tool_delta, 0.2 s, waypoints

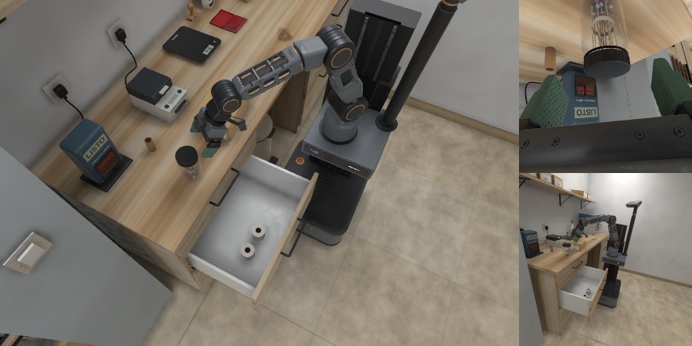R -180 891 616, -47 86 -21, 41 0 -91, 94. Camera 1964, 0 87 49, 100 0 0

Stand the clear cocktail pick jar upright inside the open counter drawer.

R498498518500500500500
